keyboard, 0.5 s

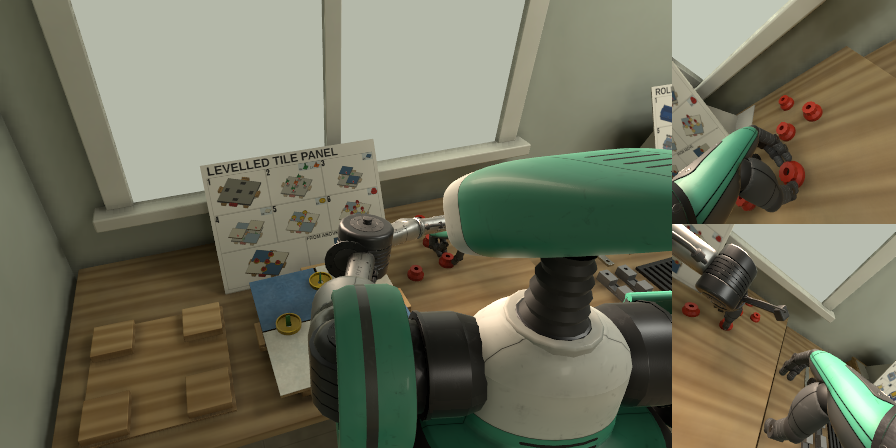R 489 642 771, -1 100 0, -16 0 99, 64, tips 15 7 124, 24 86 126, 7 87 125, -10 41 66, -22 39 59. L 277 772 902, 0 100 1, 56 1 -83, 27, tips 15 -24 124, 23 -67 125, 6 -67 125, -10 -40 66, -21 -39 59. Base. Camera 798, 0 60 80, 100 0 0

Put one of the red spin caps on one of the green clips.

L> x17 thumb 0 -3 -1 index 0 2 0 middle 0 3 0
